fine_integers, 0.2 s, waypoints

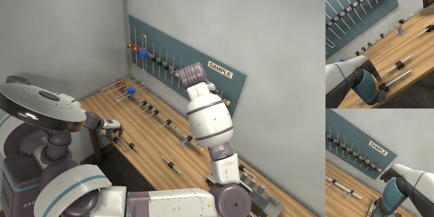R 688 -157 503, 0 0 -100, 100 0 0, 119, tips 21 -14 152, 30 130 154, 6 130 155. L 479 284 47, 5 1 -100, -100 3 -5, 20, tips 21 -30 153, 23 -86 155, 9 -54 93. Base. Camera 10 -599 1211, 51 52 -68, 74 -68 4
68755,-15695,50289,22187,22222,-63,11900,2128,-1358,15191,2994,12957,15361,574,13025,15452,47873,28407,4705,-21602,22263,-414,2001,2149,-2989,15299,2270,-8613,15476,878,-5447,9322,0,0,0

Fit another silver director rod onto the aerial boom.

68749,-15680,50314,22186,22223,-65,11900,2124,-1353,15192,2996,12954,15362,572,13023,15453,47873,28407,3205,-21602,22263,-414,1509,2146,-3226,15301,2270,-8113,15476,875,-5457,9323,14,1,0
